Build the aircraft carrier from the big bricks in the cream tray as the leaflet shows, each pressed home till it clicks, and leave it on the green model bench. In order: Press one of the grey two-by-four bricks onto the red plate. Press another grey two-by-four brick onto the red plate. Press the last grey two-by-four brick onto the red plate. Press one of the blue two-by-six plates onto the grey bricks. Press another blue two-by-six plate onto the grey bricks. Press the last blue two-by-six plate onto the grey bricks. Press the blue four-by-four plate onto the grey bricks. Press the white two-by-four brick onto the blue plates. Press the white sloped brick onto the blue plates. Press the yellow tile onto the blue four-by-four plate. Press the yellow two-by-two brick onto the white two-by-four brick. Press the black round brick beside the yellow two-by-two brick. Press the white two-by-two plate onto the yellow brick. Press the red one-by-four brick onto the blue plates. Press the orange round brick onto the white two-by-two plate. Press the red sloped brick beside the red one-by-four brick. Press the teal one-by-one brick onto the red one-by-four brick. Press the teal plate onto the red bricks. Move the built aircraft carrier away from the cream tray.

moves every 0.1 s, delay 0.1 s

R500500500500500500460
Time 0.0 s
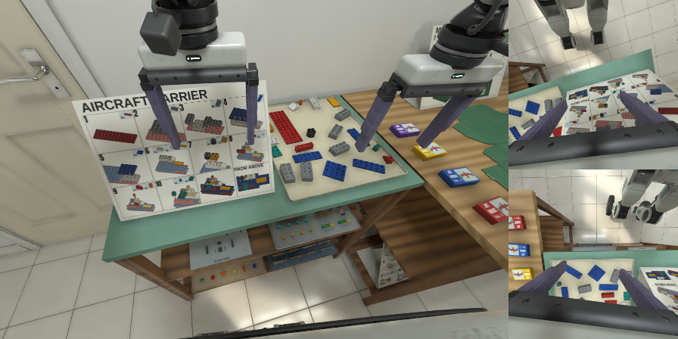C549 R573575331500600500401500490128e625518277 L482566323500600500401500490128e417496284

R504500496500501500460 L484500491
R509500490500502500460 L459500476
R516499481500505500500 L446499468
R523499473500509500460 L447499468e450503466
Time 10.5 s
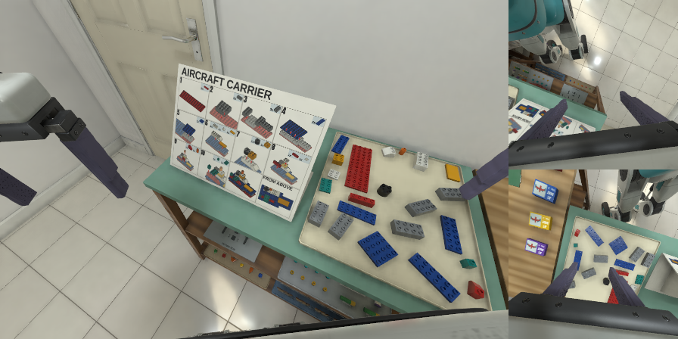C549 R604575298500600500405500530076e640537239 L432566293500600500401500490128e374508246

B500500520
L501500501 B500500515
R501500499 B500500509
hold
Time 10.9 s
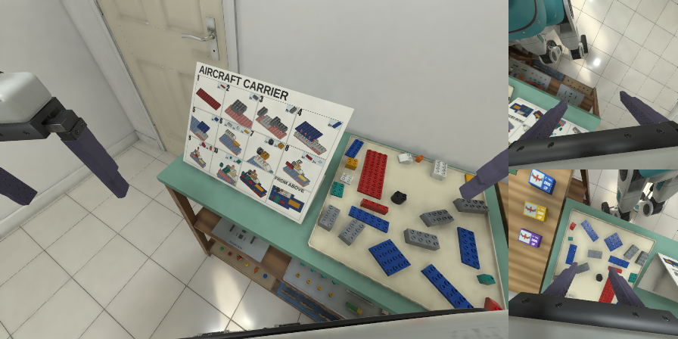C549 R604575298500600500405500530076e640537239 L433566293500600500401500490128e374508247

hold
hold
hold
R498507500
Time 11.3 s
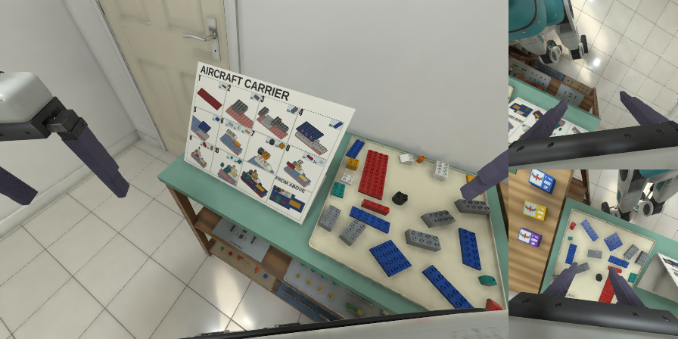C549 R604575298500600500405500530076e640537239 L433566293500600500401500490128e374508247

R497516500
R497527500
R499536500
R500543500
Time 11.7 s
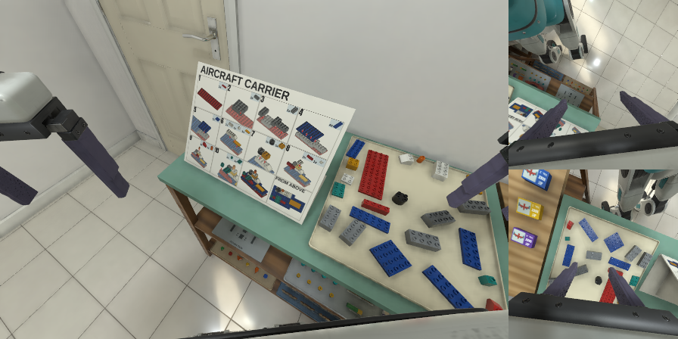C549 R603584298500600500405500530076e640538237 L433566293500600500401500490128e374508247

R500546500
R500545500
R500541500e499505495
R500534500
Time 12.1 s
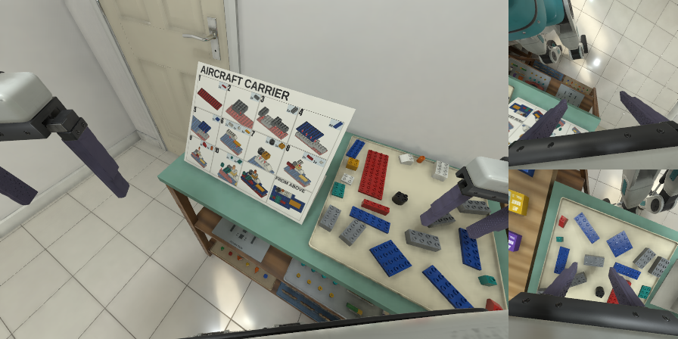C549 R603604298500600499405501530076e640540233 L433566293500600500401500490128e374508247

R500527500
R500520499
R500513500
R500507500
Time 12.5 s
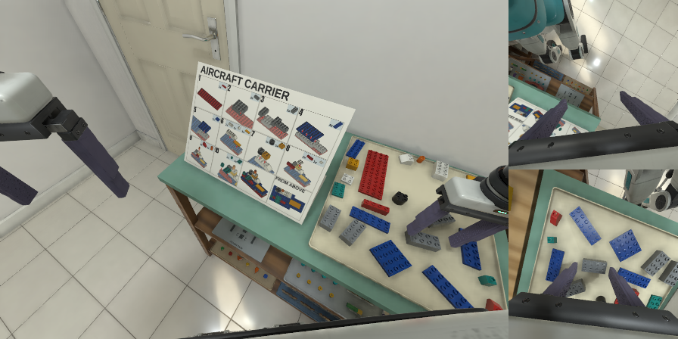C549 R603615297500600500405500530076e640540232 L433566293500600500401500490128e374508247

hold
hold
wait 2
R499503501500499500500
R498507502
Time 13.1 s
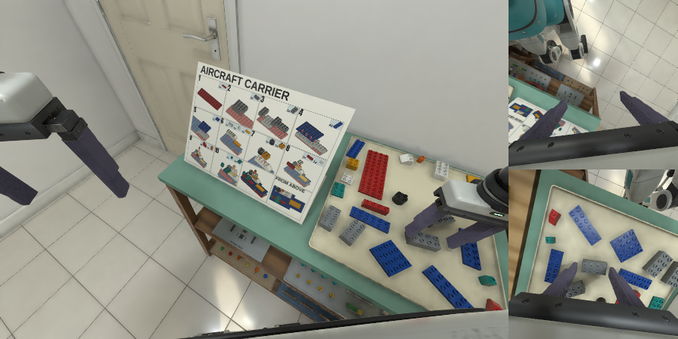C549 R603616298500600500405500530076e640540232 L433566293500600500401500490128e374508247

R499512502
R500515501
R500514500
R500510500
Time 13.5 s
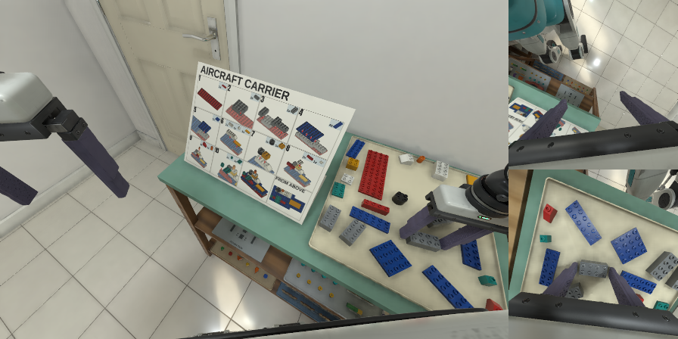C549 R603622298500600500404500530076e640539234 L433566293500600500401500490128e374508247

R500506500
R500505500
R500507500
R500508500
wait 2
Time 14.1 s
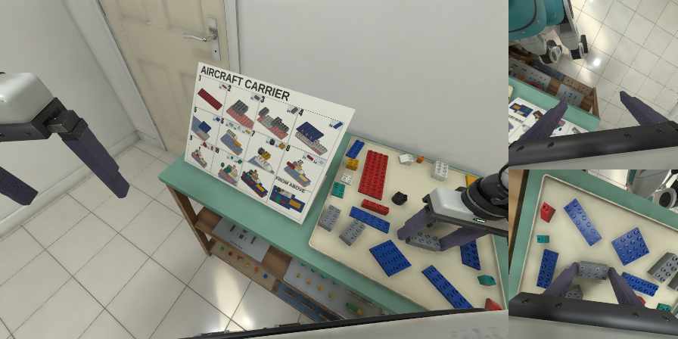C549 R603623299500600500404500529076e640539236 L433566293500600500401500490128e374508247

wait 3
R500501500
R500494500
R500493500
hold
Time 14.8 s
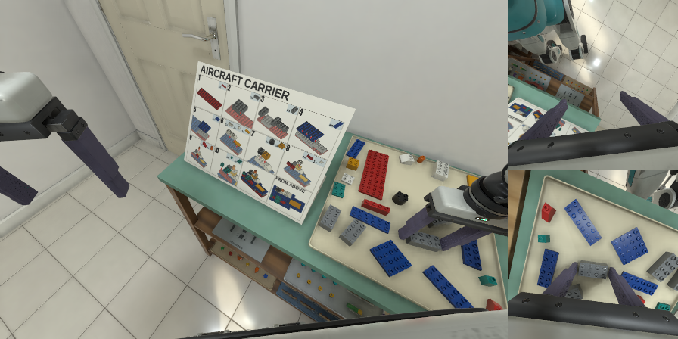C549 R602622298500600500404500530076e640539235 L433566293500600500401500490128e374508246

hold
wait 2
R500499500
hold
hold
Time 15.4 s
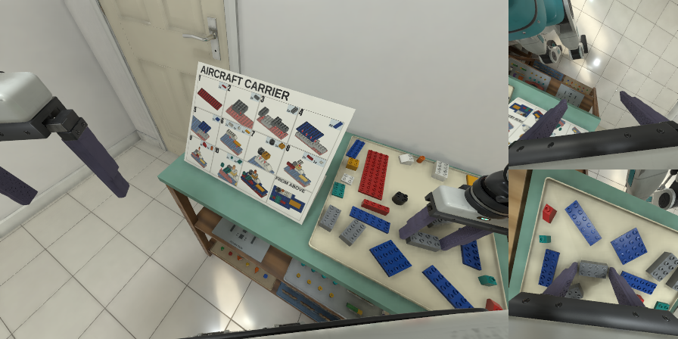C549 R602621298500600500404500530076e640539234 L433566293500600500401500490128e374508247

R500500500500500500476
hold
hold
hold
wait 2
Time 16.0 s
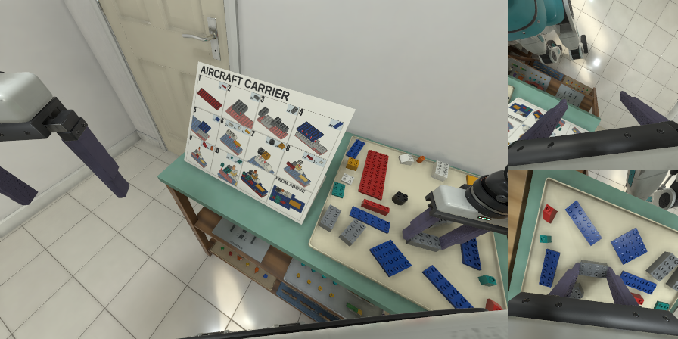C549 R603621298501600500405500530063e640539234 L433566293500600500401500490128e374508247

R500499500
R500492500
R498483502500501500500
R493478507500509500500
R488478513500519500500
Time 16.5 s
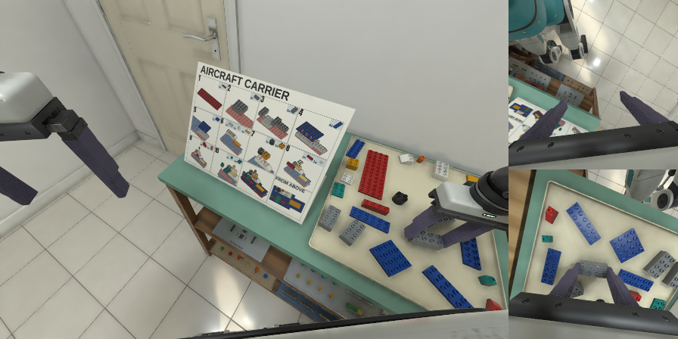C549 R602617299500600500405500530063e640539234 L433566293500600500401500490128e374508247

R486485518500526500500
R485493522500530500500
R488498524500531501500
R492499526500532501500
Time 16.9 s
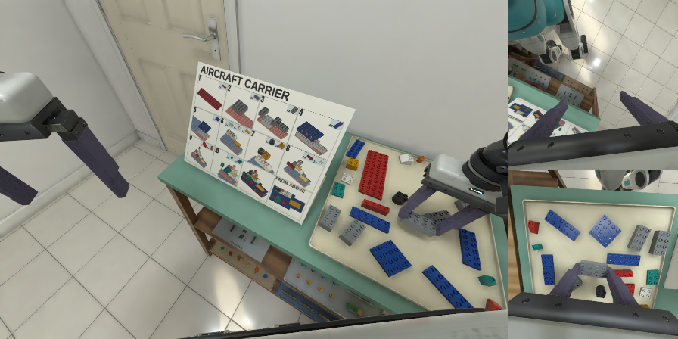C549 R596610306501600500422500563063e639536245 L433566293500600500401500490128e374508247

R496499527500532500500
R498499528501532500500e493489525 Le500500500
R499499528501532500500
R500498529501531500500
